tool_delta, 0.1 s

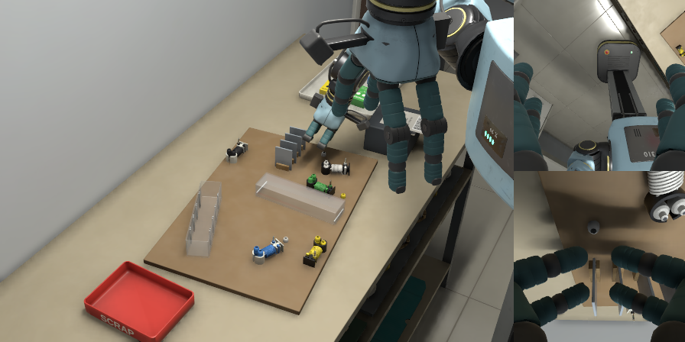R 143 993 1386, -28 95 12, -43 -1 -90, 16, tips 18 -16 109, 19 17 109, -19 16 108, -19 -16 109. L 125 407 579, 0 100 0, -32 0 95, 112, tips 19 66 131, 19 -66 131, -19 -66 131, -19 66 131. Base. Camera 1040, 0 61 79, 100 0 0

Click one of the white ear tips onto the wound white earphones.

R498492515503502506501t500499500i500500500m500500500r500500500 L499500500500500500500 B500500500
